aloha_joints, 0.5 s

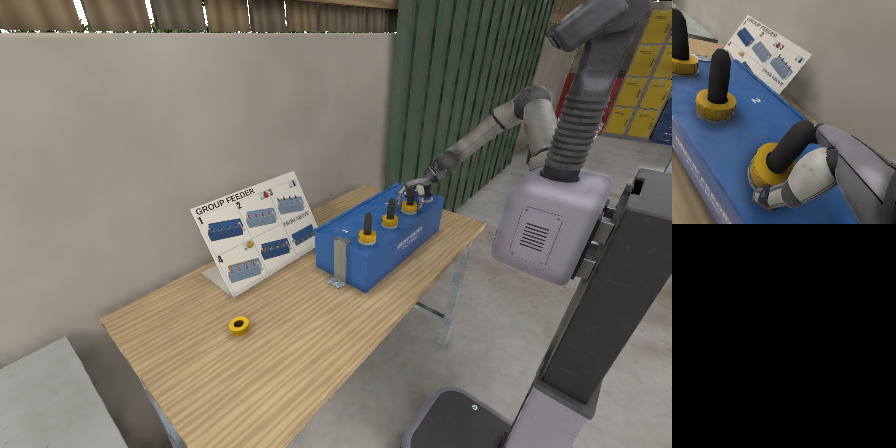R joints 144 43 -2 108 33 -17 -73, 488 -216 174, -10 35 -93, 96 28 1, 58, tips 13 4 105, 20 75 105, 5 75 105, -8 34 55. Torso joints 804. Base. Camera -36 749 713, 59 -63 -50, -74 -68 0
[2.506, 0.745, -0.034, 1.877, 0.571, -0.296, -1.280, 0.72, 0.013, 0.004, 0.105, 0.020, 0.075, 0.105, 0.005, 0.075, 0.105, -0.008, 0.034, 0.055, 0.804, 0.000, 0.000, 0.000]

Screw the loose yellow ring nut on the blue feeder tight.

[2.061, 0.508, 0.181, 1.172, 0.203, -1.313, -1.669, 0.72, 0.013, 0.003, 0.105, 0.020, 0.075, 0.105, 0.005, 0.075, 0.105, -0.008, 0.034, 0.055, 0.805, 0.000, 0.000, 0.000]
